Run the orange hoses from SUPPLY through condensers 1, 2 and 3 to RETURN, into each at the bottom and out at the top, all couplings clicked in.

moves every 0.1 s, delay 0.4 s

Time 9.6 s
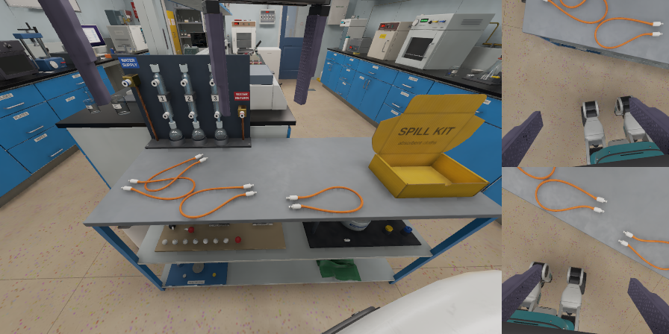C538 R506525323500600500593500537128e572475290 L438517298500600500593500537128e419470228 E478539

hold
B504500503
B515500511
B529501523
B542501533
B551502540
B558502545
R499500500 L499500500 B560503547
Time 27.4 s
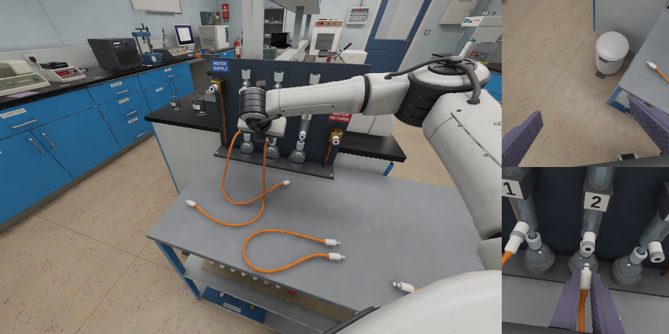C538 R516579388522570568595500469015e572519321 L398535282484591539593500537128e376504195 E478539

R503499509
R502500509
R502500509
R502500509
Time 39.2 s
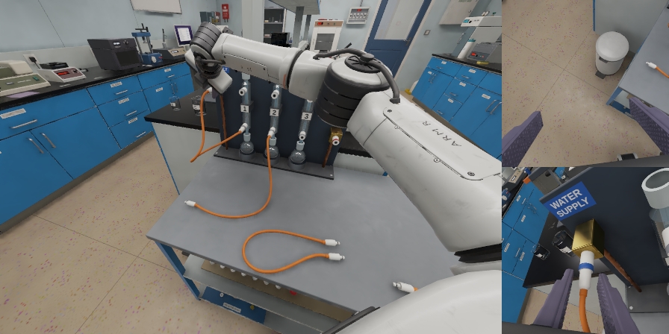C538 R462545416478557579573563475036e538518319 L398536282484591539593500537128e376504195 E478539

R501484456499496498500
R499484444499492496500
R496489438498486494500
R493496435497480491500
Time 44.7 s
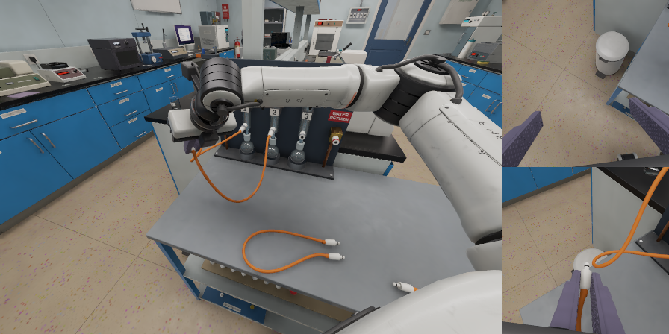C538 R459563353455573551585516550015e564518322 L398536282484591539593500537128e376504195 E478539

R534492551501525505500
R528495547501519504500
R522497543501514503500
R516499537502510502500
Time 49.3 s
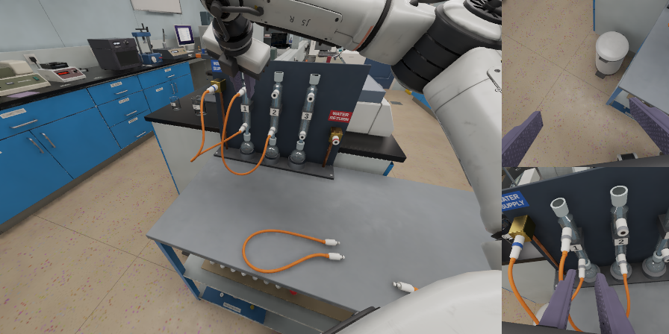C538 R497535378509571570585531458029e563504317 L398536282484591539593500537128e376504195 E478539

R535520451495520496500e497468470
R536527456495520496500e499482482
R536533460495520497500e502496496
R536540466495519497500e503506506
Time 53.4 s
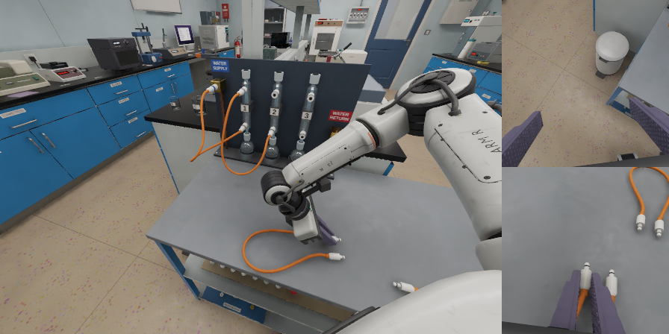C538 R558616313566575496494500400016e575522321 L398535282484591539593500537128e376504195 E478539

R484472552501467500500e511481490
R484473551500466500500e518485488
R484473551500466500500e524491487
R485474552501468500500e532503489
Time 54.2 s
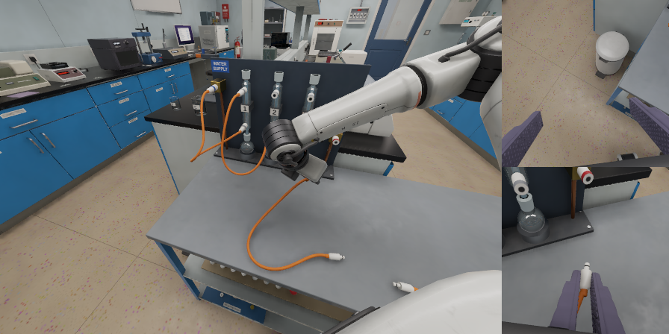C538 R546588352546575548572500431016e583506313 L398536282484591539593500537128e376504195 E478539

R506498528500492500500e511510497
R505501516e505509500
hold
hold
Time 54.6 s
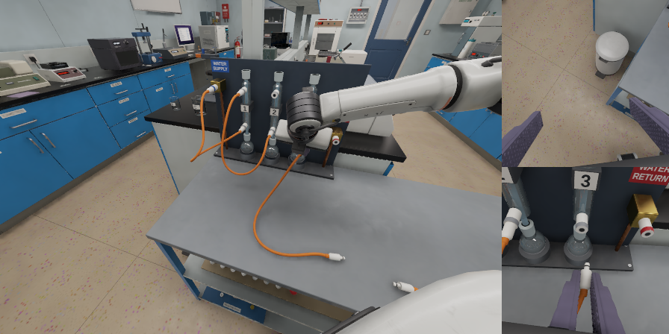C538 R543580373525574562593500462016e596512309 L398536282484591539593500537128e376504195 E478539

hold
hold
hold
hold
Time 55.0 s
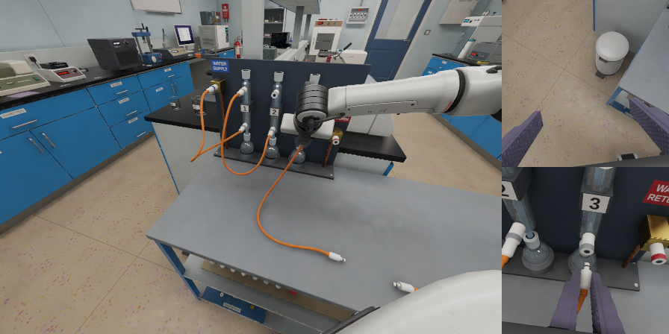C538 R545580381521574564595500469016e599515309 L398536282484591539593500537128e376504195 E478539

R500497505501499500500
R501495510
R502496511
R502499509
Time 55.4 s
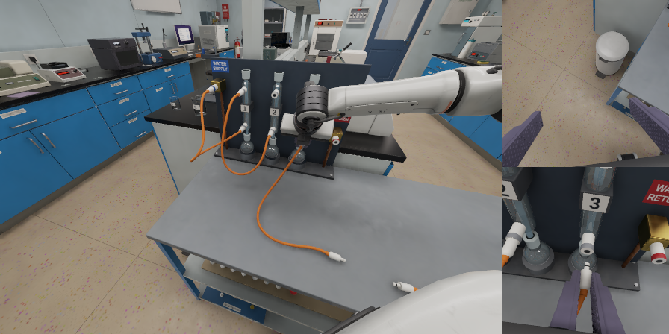C538 R545580381521574564595500469016e599515309 L398536282484591539593500537128e376504195 E478539

R502500508
R503500509
R503500510501499500500
R504499513
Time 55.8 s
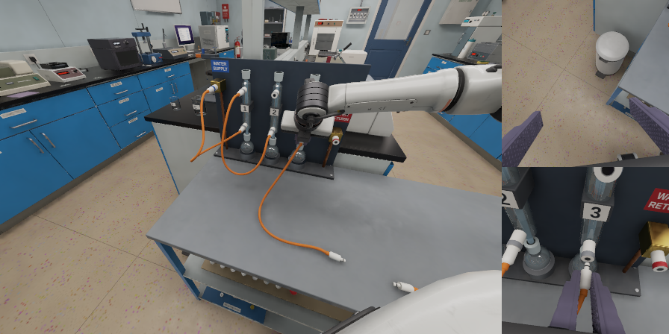C538 R545578384520574564595500470016e599515309 L398536282484591539593500537128e376504195 E478539

R505499516502500499500
R505499517503500499500
R505500517
hold
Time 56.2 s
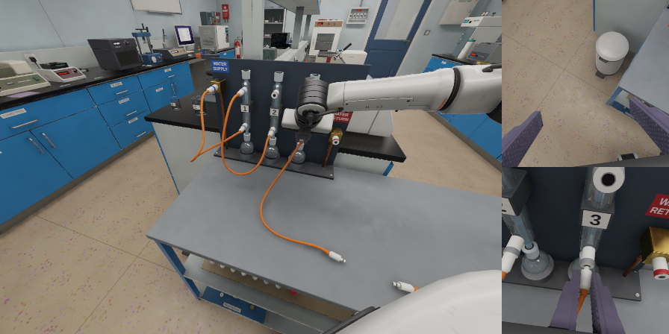C538 R546579387520574564595500470016e598515310 L398536282484591539593500537128e376504195 E478539

hold
R502500506502500500500
R500500500500500500521
R499500499
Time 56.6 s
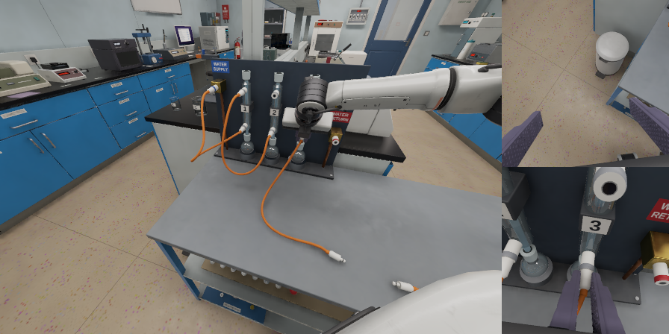C538 R547579389520575563595500470016e598515310 L398536282484591539593500537128e376504196 E478539

hold
hold
hold
hold
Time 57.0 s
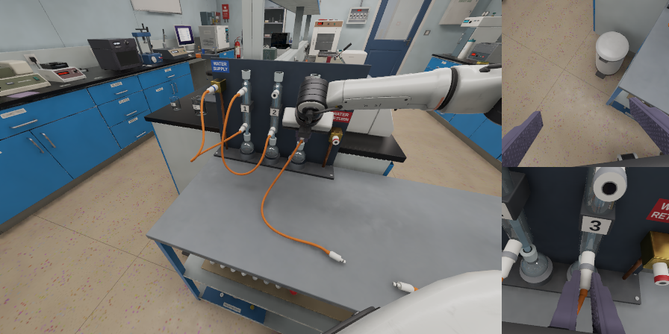C538 R547578388520575563595500470016e598515310 L398536282484591539593500537128e376504195 E478539

R500499497
R497493488
R494486477500501500500
R493483462499506500500
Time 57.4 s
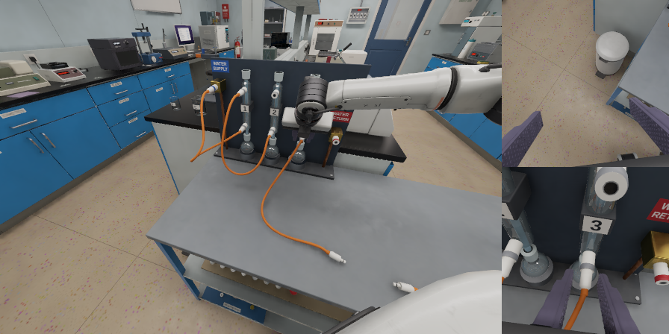C538 R547579388520575563595500470037e598515310 L398536282484591539593500537128e376504195 E478539

R495487450498514501500e491484499
R501499445497525501500
R508512443496534502500
R512519442496538503500
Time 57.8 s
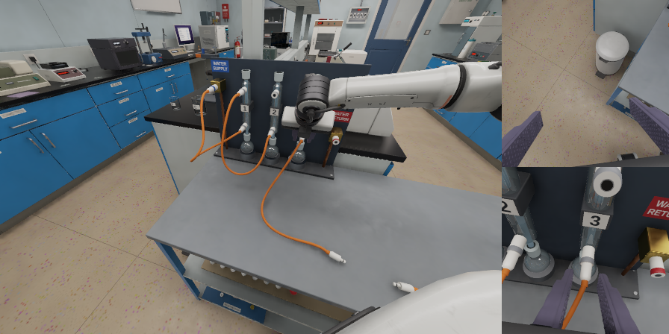C538 R545575383520575563595500470037e599514308 L398536282484591539593500537128e376504195 E478539

R513521442497539503500e480500510
R513522442497540503500e484499507
R513522442497540503500e490496503
R513521443497540504500e499501501
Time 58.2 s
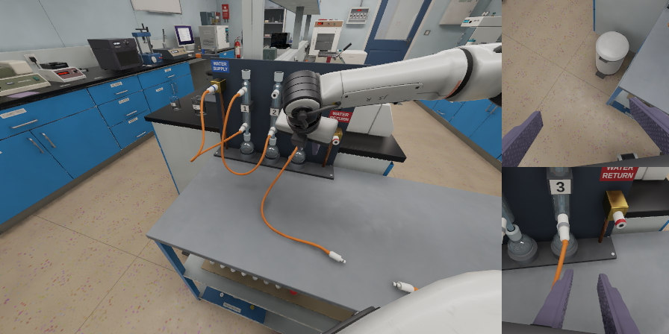C538 R546574360538577551580500440037e592509310 L398536282484591539593500537128e376504195 E478539

R513521443498541505500e510508499
R513523443499541505500e519513496
R511525445500539504500e525517494
R509531456500534503500e525523495
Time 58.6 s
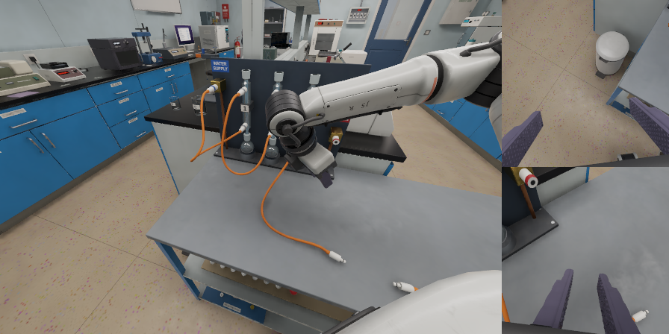C538 R551583335555581520534501406037e586508313 L398536282484591539593500537128e376504195 E478539

R506537469500528503500
R503536483501519502500
R501529493501511501500
R500517499
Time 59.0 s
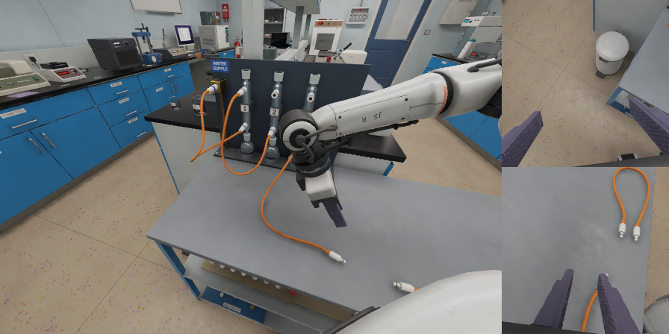C538 R557593311551585487475500403037e593513312 L398536282484591539593500537128e376504195 E478539

R500506501500501501500
hold
R500499500
hold
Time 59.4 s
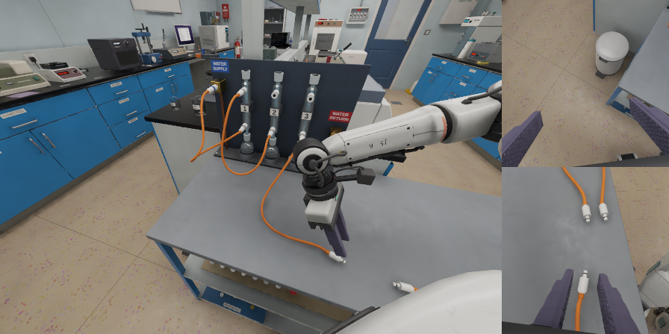C538 R559608302543586473446500416037e599522311 L398536282484591539593500537128e376504195 E478539

hold
R499509500500501500500
R499519500500502500500
R500522500e498516504
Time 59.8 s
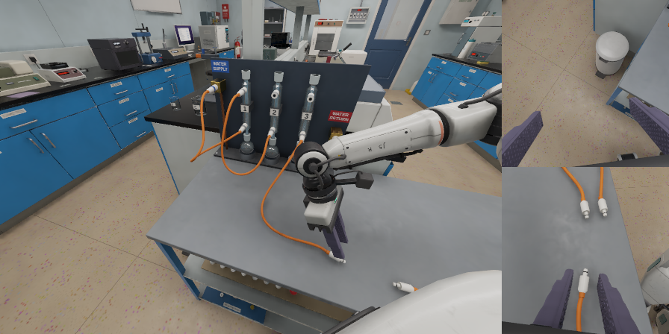C538 R559610302542587473446500416037e599523311 L398536282484591539593500537128e376504195 E478539

R499520500500501500500e497516504
R500518500
R500516500
R500510500
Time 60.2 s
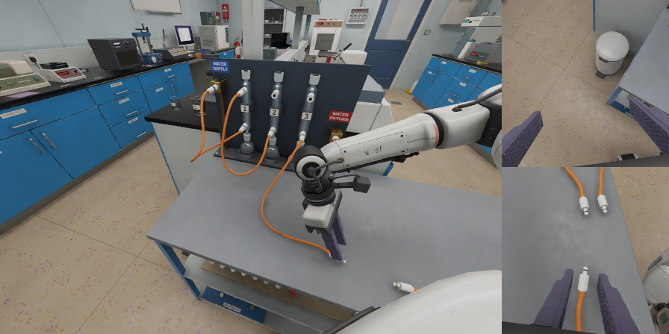C538 R558614302541587472444500417037e598524312 L398536282484591539593500537128e376504195 E478539

R500503501500500500464
hold
hold
hold
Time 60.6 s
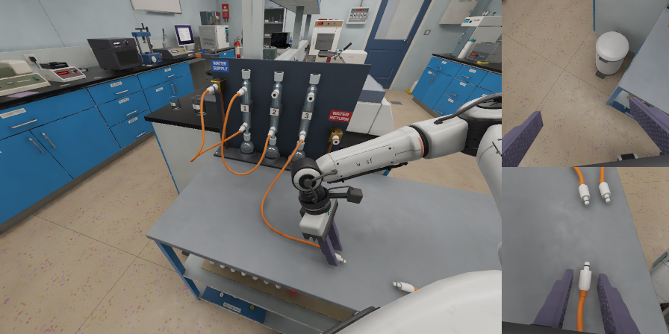C538 R558621302541586471444500417037e597529313 L398535282484591539593500537128e376504195 E478539

hold
hold
R500499499
R498487500500499500500
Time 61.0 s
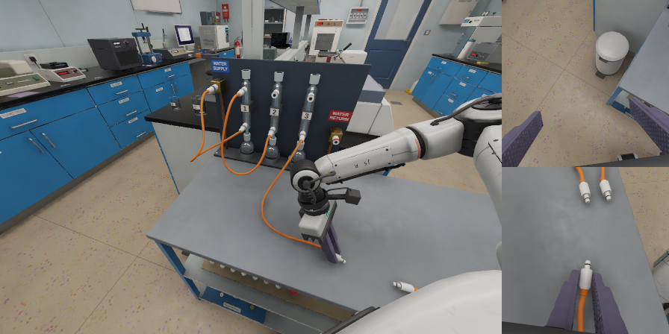C538 R558622302542586471444500417016e597530314 L398535282484591539593500537128e376504195 E478539

R494472502501497500500
R479466507502490499500
R464467514503482498500
R458468525504475497500
R460468534505471498500e451476511
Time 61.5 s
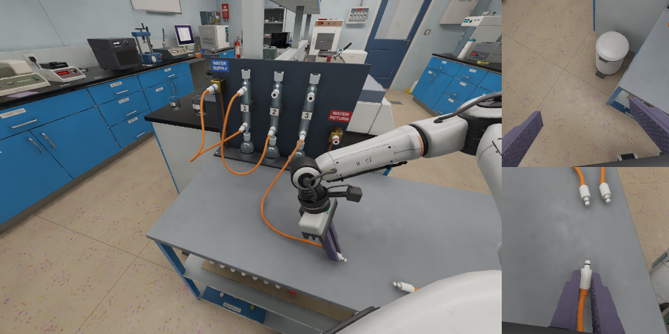C538 R557618302542587472445500417015e597529313 L398535282484591539593500537128e376504195 E478539

R467466539505470499500e465474503
R473463543506470500500
R478461544506471500500e489471492
R481460545505472501500e497468488
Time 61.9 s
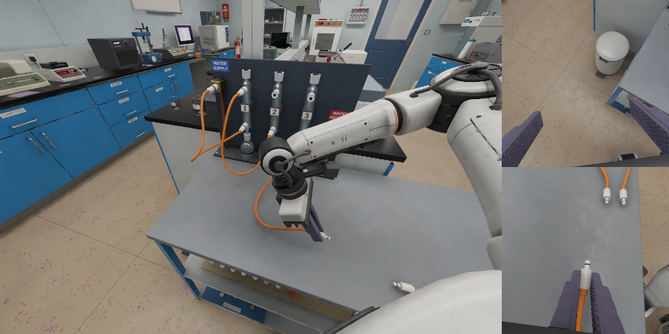C538 R543603311550586491472506404015e582521319 L398535282484591539593500537128e376504195 E478539

R482460546505472501500
R482460546505472502500
R482460545505472502500
R482460545505471503500
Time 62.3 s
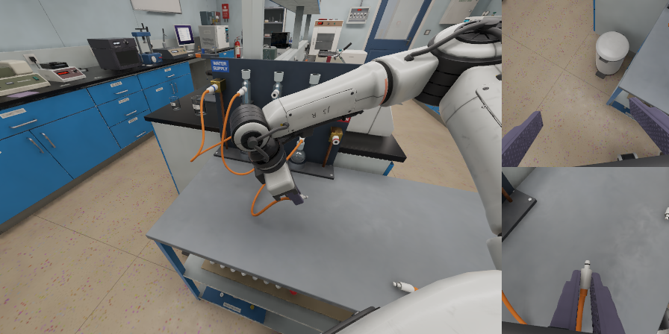C538 R531587329548586520516514402015e571509318 L398535282484591539593500537128e376504195 E478539

R482460545505471504500
R482459545504472504500
R483461546504472504500
R485463546504473504500
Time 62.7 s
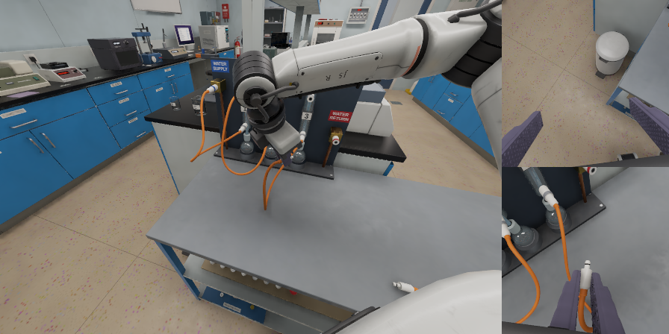C538 R523569349531585543554521419015e575502314 L398536282484591539593500537128e376504195 E478539

R492472545503478503500
R499482543502483503500
R504492537502488502500
R507497530501492501500
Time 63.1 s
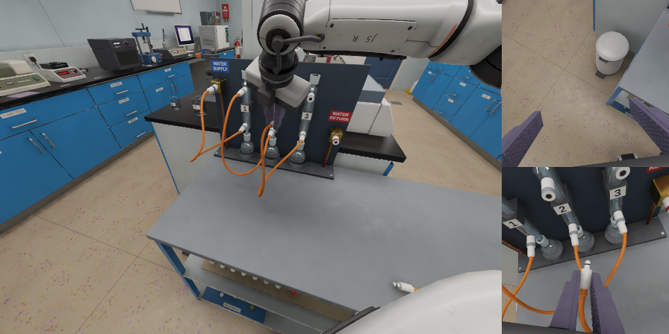C538 R515552369505583555581530449015e583502311 L398536282484591539593500537128e376504195 E478539

R505499517
hold
R499500500501500500500
hold
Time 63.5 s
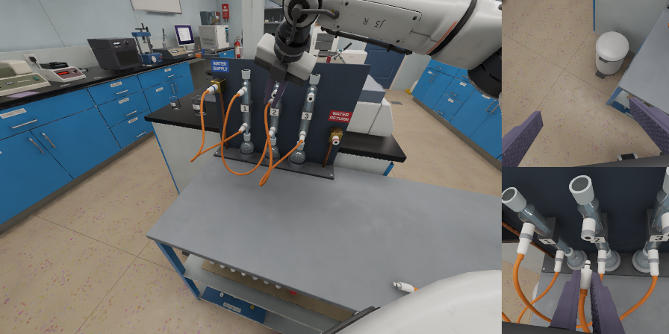C538 R515545386488582556589534469015e587505312 L398536282484591539593500537128e376504195 E478539

hold
hold
hold
hold
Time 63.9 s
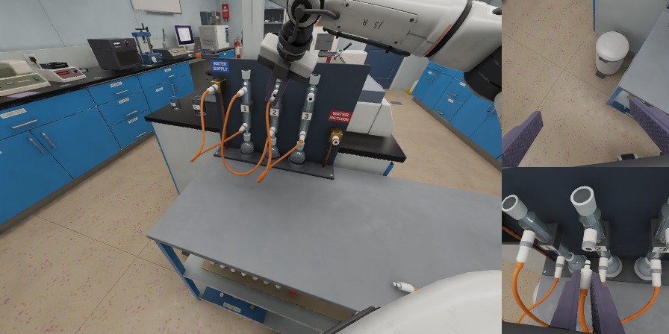C538 R516545389487581557590534471015e587507312 L398536282484591539593500537128e376504195 E478539

R501499505
R502497509501500500500
R503498510
R503499509
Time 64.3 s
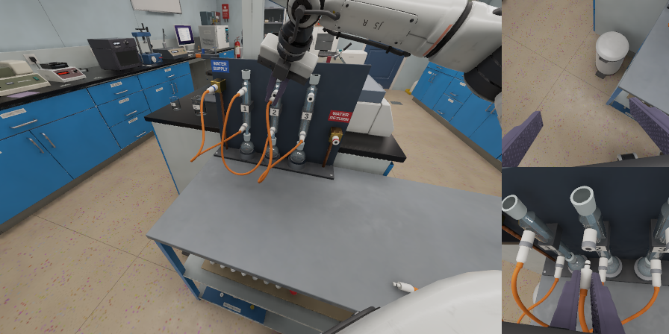C538 R516545389487581557590534471015e587507312 L398536282484591539593500537128e376504195 E478539

R503500509
R503500509
R503500510501500500500
R504500513
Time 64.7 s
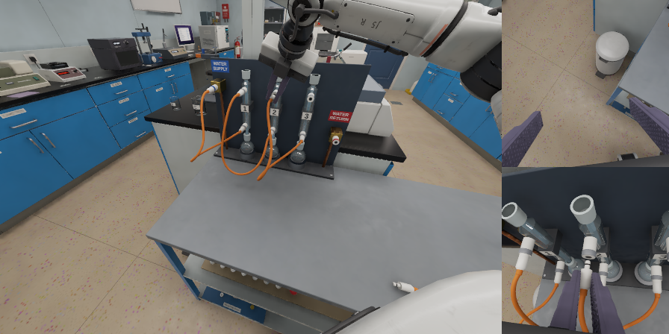C538 R517544393487581557590534472015e586507313 L398536282484591539593500537128e376504195 E478539

R505500515502501499500
R506500517
R506500516
hold
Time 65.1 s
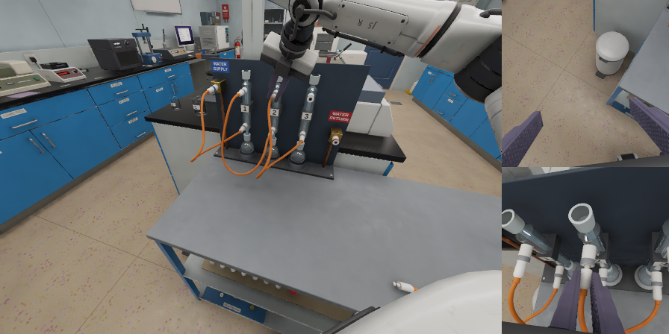C538 R518544396487581557590534472015e585507314 L398536282484591539593500537128e376504195 E478539

hold
R502500506502501500500
R500501500500500500521
R500501499
